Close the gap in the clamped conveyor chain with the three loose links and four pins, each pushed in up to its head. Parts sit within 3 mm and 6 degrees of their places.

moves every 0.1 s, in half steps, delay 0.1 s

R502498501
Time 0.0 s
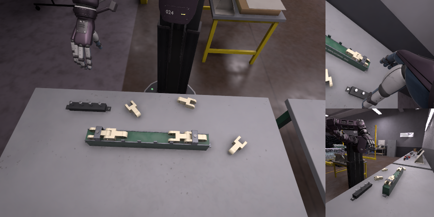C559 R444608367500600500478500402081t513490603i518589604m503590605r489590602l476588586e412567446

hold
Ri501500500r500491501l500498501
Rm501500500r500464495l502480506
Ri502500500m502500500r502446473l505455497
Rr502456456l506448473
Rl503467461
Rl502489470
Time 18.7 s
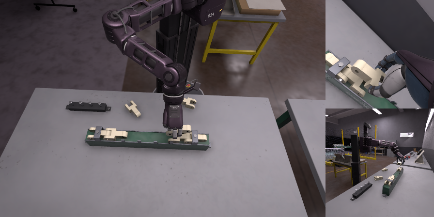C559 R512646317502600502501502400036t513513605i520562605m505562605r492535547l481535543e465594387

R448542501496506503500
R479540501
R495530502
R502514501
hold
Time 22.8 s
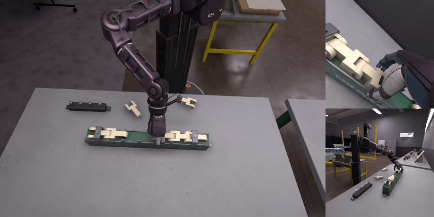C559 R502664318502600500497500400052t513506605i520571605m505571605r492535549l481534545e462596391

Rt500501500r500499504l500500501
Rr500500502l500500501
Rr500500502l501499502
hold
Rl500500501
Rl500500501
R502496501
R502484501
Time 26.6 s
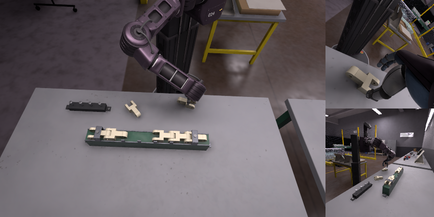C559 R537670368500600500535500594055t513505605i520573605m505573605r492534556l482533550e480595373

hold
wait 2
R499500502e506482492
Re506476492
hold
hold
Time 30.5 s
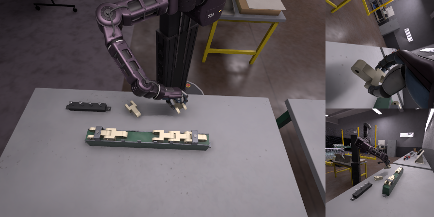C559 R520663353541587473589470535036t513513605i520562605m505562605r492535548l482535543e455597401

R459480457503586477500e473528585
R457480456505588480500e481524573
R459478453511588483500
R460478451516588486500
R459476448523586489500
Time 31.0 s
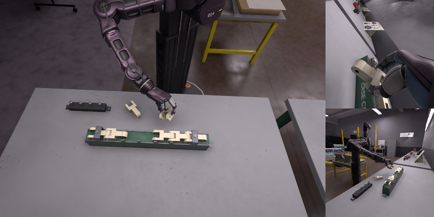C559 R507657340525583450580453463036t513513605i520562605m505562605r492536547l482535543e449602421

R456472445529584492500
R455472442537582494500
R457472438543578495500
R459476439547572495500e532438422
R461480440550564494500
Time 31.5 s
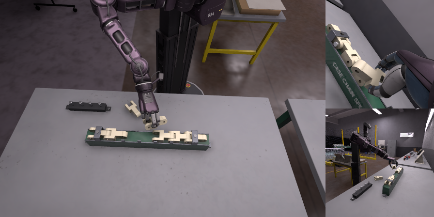C559 R493651326500595470527471408036t513513605i520562605m505562605r492536547l482535543e451587412

R470496453545546491500
R484518470532528494500
R493526483517514497500
R501526494
R504516502
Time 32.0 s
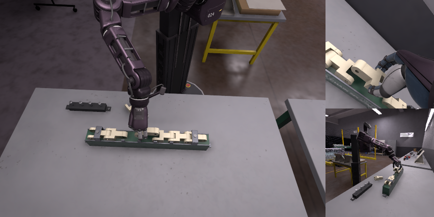C559 R486653318500600500497500400036t513513605i520562605m505562605r492536547l482535543e458584398

R504506502
hold
hold
R502502501
R502506501501500498500
R501510503
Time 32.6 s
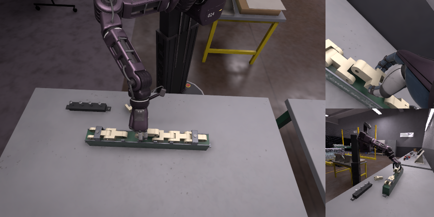C559 R486655318500600499496499400036t513513605i520562605m505562605r492536547l482535543e458585397

R501512503501498498500
R502510501
R502508501
hold
hold
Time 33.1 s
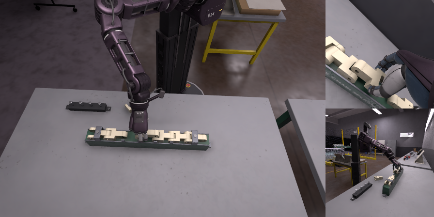C559 R486658318501600500497500400036t513513605i520562605m505562605r492536547l482535543e458585396

hold
R502504501
R502510501
R502514501
R502516501t501525493l500501500
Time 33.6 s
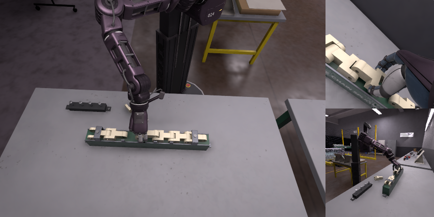C559 R486659318501600500497500400036t513513605i520562605m505562605r492536547l482535543e459585396

R503516499
R503514499500502500500
R502512501
R502508501
R503504504
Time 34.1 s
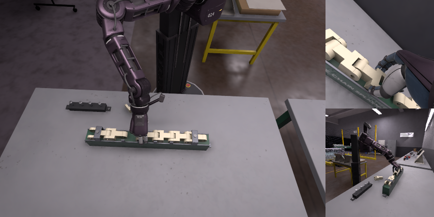C559 R486664318501600500496500400036t512513604i520562605m505562605r492536547l482535543e460587394

Rt501519496i499491498m500491497
R503500504t500507499i500497499m500497499
Rt500499500i500501500m500501500
Rt500497500i500503500m500503500
Rt500495500i500505500m500505500
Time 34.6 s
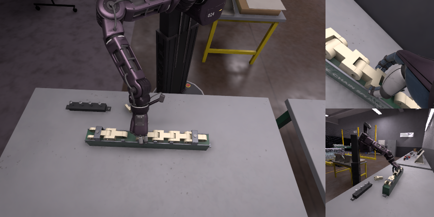C559 R486664318501600500496500400040t512512604i520564605m505564605r492536547l482536543e460587394

Rt500494500i500508500m500508500r500500501l500498502
Rt500496500i500506500m500506500r500498505l500499502
Rt501499500i500503500m500503500r500499504l500499503
hold
Rr500500502l501498503
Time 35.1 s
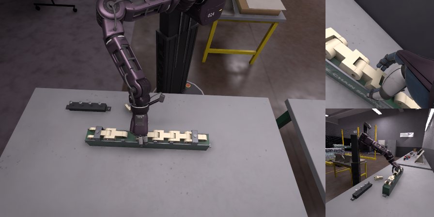C559 R486664318501600500496500400052t513507604i520571605m505571605r492534551l481534546e460587394

Rl501498503
Rr500500502
Rr500500502
Rl500500501
Rr500500502
R501496503
R501486503l500501501
R503474504
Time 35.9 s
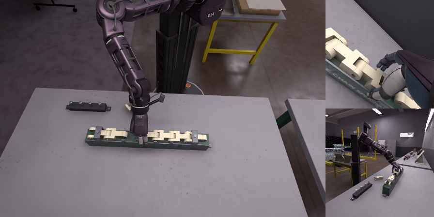C559 R486664318501600500496500400052t513507604i520571605m505571605r492534555l482532549e459587394

R499460511502506501500
R492454525504514500500
R478464554511532501500
R464484580515548501500t500498500i500502500m500502500
R458504597513558502500
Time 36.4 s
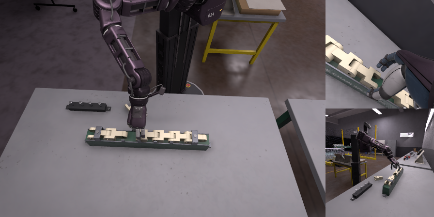C559 R485656322501600502489502401052t513507604i520571605m505571605r492534556l482533550e457582400

R454518605507560504500e480482548
R456526606502560505500
R457534604495560506500
R463544591490552506500
R470550574488540505500
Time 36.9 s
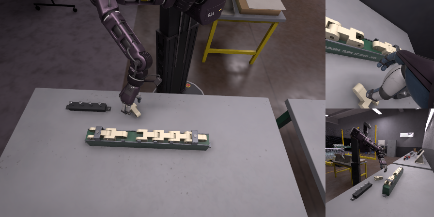C559 R472660350502600506437506423055t513505604i520573605m505573605r492534556l482533550e452577412

R482546545492524503500
R496536518
R501520503
R503508499
hold
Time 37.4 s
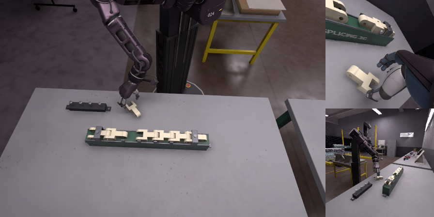C559 R468670360501600499423500436055t513505604i520573605m505573605r492534556l482533550e452580412

hold
R504504502
R504510502
R503518499
R503526499
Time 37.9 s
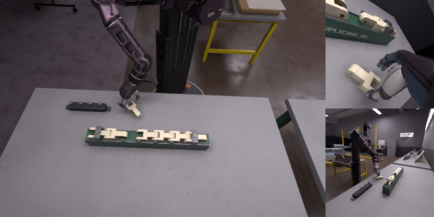C559 R468671361500600500423500436055t513505604i520573605m505573605r492534556l482533550e452580411

R503532499
R503530499t500506500i500495500m500495500
R502522501
R504514502t500506500i500495500m500495500
Rt500505500i500495500m500495500
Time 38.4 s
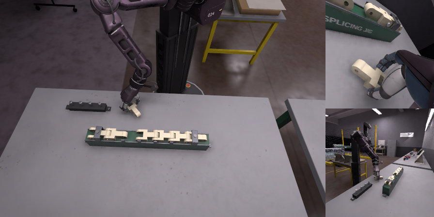C559 R468678360501600500423500436048t513509604i520569605m505570605r492534556l482533550e453584406

Rt500504500i500495500m500495500
Rt500504500i500495500m500495500
Rt500499500i499500500m500498500
Rt500508499i499497499m500497499r500500499l500500499
Rt501518497i499492499m500493498r500500497l500500498
Rt502525494i499488498m500490497l501500498
Rl501500498
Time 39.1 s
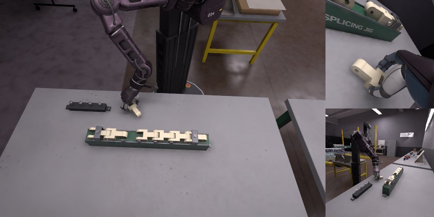C559 R468679361501600500423500436038t513514604i520564605m505564605r492534555l482533549e454584406

Rt502524494i499487498m499488497r500500498l501500498
Rr500500498
R503498499r500500498l500500498
R503486499r500500498l500500498
R501470498501500503500
R502448492504496502500r500500498l500500498e492482530
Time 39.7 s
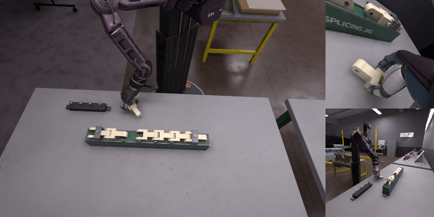C559 R468677360500600500423500436037t513515604i520564605m505564605r492534550l482533545e453584406

R504430478508488502500e489474535
R504422446517474502500e499476515
R506422416522458500500r500501499l500501499e505482494
R511428394521444495500
R512434387512436490500
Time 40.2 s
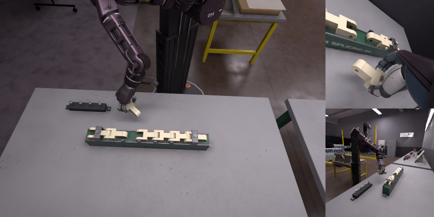C559 R469659348498599513440509421037t513515604i520564605m505564605r492535548l482534544e453578411

R511446385495428488500r499501499l500501499
R509458393480428490500
R505486418476444495500
R503516445479464498500
R504530475487482500500
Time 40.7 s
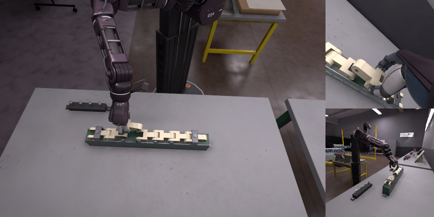C559 R470650321500600504491504400036t513515604i520564605m505564605r491536547l482535543e455580404

R504530493
R504520502
R503508504
hold
hold
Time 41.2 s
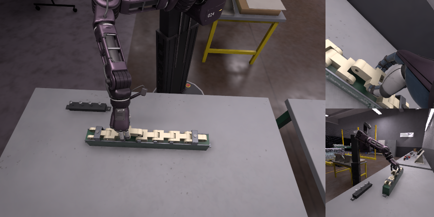C559 R470655319500600500496500400036t513515604i520564605m505564605r491536547l482535543e456582401

hold
hold
hold
R504500500
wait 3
R501502503499498497500
R500504504500496496500
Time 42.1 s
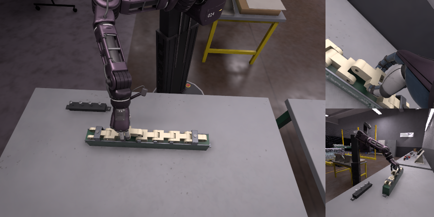C559 R470655319500600500496500400036t513515604i520564605m505564605r491536547l482535543e456582401

R500508504500498496500
R501510503499498497500
R504510502
R504508502
hold
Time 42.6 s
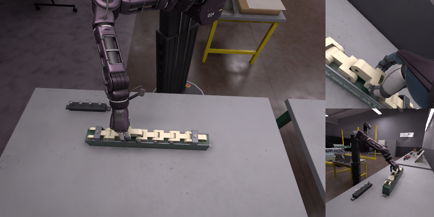C559 R470658319503600500499500400036t513515604i520564605m505564605r491536547l482535543e456583401

R502500501
hold
hold
R504504502
R504508502501500498500
R502512501
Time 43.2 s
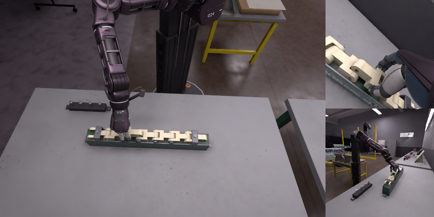C559 R470659319503600500499500400036t513515604i520564605m505564605r491536547l482535543e456583401

R502516501
R502518501t501524494i499487497
R504516500500502500500
R504512500
R502508501
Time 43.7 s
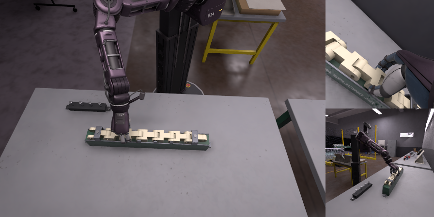C559 R470663319504600500498500400036t513515604i520564605m505563605r491536547l482535543e457584399

R501504503
R503500504t501519496i499491498m500491498
Rt500506499i500497499m500497499
R503500504t500499500i500501500m500501500
Rt500497500i500503500m500503500
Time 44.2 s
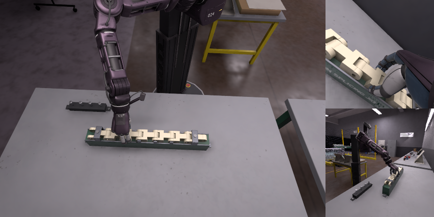C559 R470664319504600500498500400037t512514604i520564605m505564605r491536547l482535543e457585398

Rt500495500i500505500m500505500
Rt500493500i500508500m500508500r500500501l500499503
Rt500495500i500505500m500506500r500499505
Rt500498500i500502500m500502500r500500504l501498505
Rr500499502l500499503
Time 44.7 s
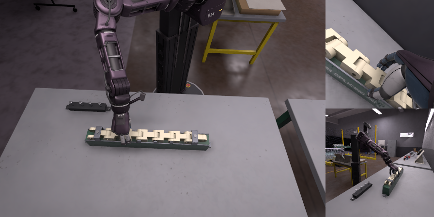C559 R470664319504600500498500400050t512508604i520571605m505571605r491535548l482534544e457585398

Rr500500502
Rl500500501
Rr500500502l501500501
Rr500500502l501500501
Rl501500501
Rl500500502
R504496502r500500501
R504486502l500500501
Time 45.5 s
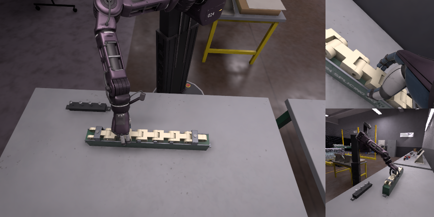C559 R470664319504600500498500400052t512507604i520572605m505571605r491535554l482533550e457585398

R504472502r500499501
R502452501
R504438502
R504446502e491496518
R504462502e494500513
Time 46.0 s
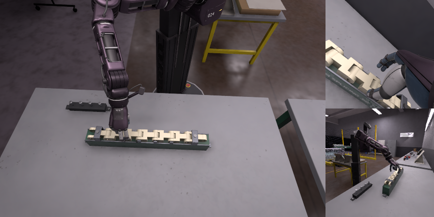C559 R470655319504600500498500400052t512507604i520572605m505571605r491534555l482533550e456582402

R502480501
hold
hold
hold
B498497496
B493489484
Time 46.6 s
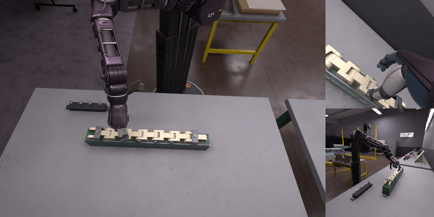C559 R470650319504600500498500400052t512507604i520572605m505571605r491534555l482533550e455581404

B485478467
R493502501500500500500 B477468451
B472461440
B469458434
B468458434
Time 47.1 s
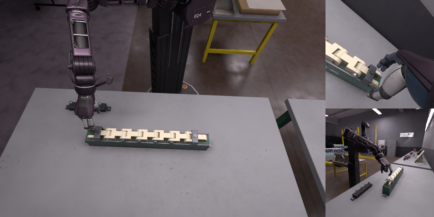C559 R441650328503600500487501401052t512507604i520572605m505571605r491534555l482533550e430581416

B471460438
B476466448
B482475461
B490487479
hold
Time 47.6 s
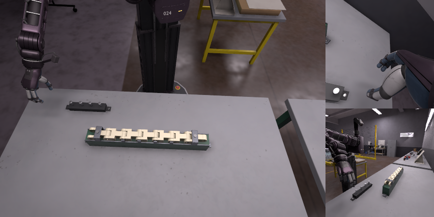C559 R381650358504600499464500407052t512507604i520572605m505571605r491534555l482533550e397581442

hold
hold
hold
hold
hold
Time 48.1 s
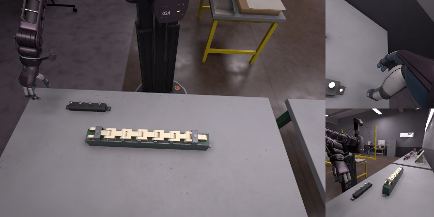C559 R380650360503600499463500407052t512507604i520572605m505571605r491534555l482533550e395581444

hold
R504498500
hold
hold
R517504497502496501500t500512500i500488500m500488500
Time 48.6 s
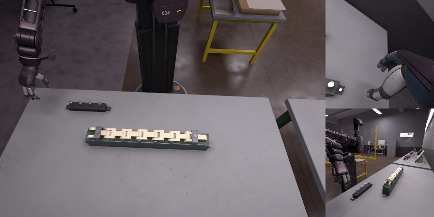C559 R380650360503600499463500407052t512507604i520572605m505571605r491534555l482533550e395581444

R538512495504490502500
R571522493503482504500t500512500i500489500m500489500
R597530493504474504500t501505499i500498499m500498499
R615532497504468504500t500502500i500498500m500498500
R623530501503466504500t501504499i500497500m500496499l500500499
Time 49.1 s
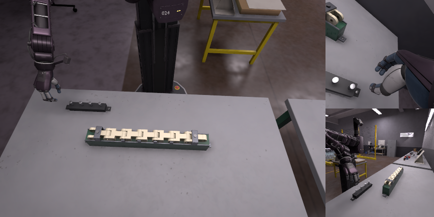C559 R396655358501600502477502403027t513520604i520560605m505559605r491534555l482533550e395582441

R627526505500466500500t501513497i499492499m500492498r500500498l501500498
R626522512498466499500t500503500i500499500m500499500r501500500l501500500
R617520516496468498500t500497501m500503501l500500501
R605520519496472498500r500500501l500500501
R567526513497482496500
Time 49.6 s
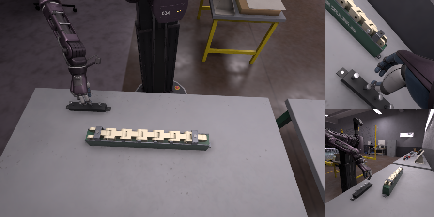C559 R427662360499600501507501400021t513524604i520557605m505557605r492534555l482533550e396586436

R529530505499492497500
R508522502
R502508501
hold
hold
hold
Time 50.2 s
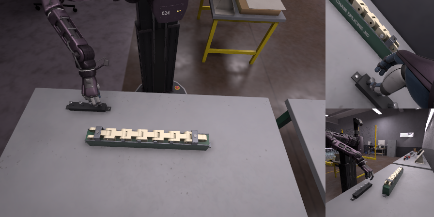C559 R433666361500600500513500401024t513521604i520557605m505558605r492534555l482533550e397588432

R502502501
R502508501
R502518501
R502526501
R502530501
R502528501t500505500i500496500m500495500
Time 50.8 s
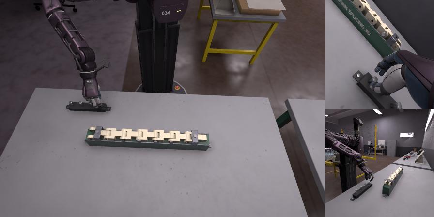C559 R433670361500600500513500401024t513521604i520558605m505558605r492534555l482533550e397589431

R502522501
R502514501t500505500i500496500m500495500
Rt500504500i500496500m500495500
Rt500504500i500496500m500495500
Rt499504500i500496500m500495500
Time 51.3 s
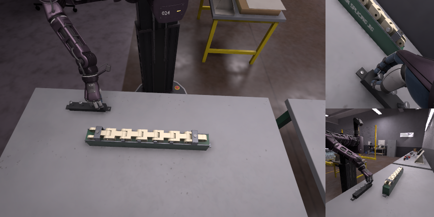C559 R433675361500600500513500401013t513527604i520553605m505552605r492534555l482533550e397591429

Rt499504500i500495500m500495500
Rt500504500i500495500m500495500
Ri500495500m500499500
Rt500499500i500495500m500500499
Rt500503499i500499500m500496499
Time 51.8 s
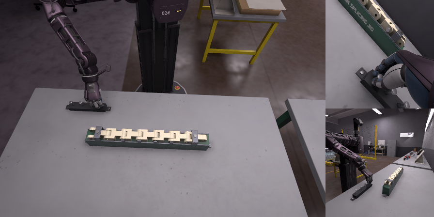C559 R433675361500600500513500401004t513531605i520547605m505548606r492534555l482533550e397591429

Rt500505498i500500499m500495498r500500498l500500498
Rt500506498i500500499m500495498
Rr500500497
Rl500501498
hold
